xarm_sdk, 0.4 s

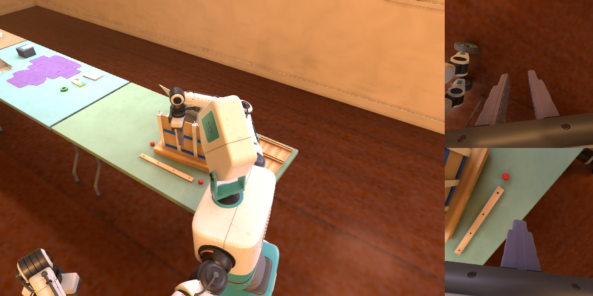R 429 -400 364, 1 0 -100, -26 97 0, 0. L 432 399 362, 0 0 -100, 92 40 0, 32. Base. Camera -111 612 1334, 23 -71 -66, -95 -32 1
right.set_servo_cartesian([428.8, -399.8, 363.6, -179.8, 0.5, -165.1])
right.set_gripper_position(0)
left.set_servo_cartesian([431.7, 398.8, 361.6, -179.7, 0.0, 113.4])
left.set_gripper_position(211)
base.move(0.0, 0.0, 0.0)

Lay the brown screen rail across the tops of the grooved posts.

right.set_servo_cartesian([428.4, -399.9, 363.7, -179.8, 0.5, -165.1])
left.set_servo_cartesian([430.7, 398.7, 362.2, -179.9, 0.1, 113.4])
base.move(96.5, -7.0, -8.7)
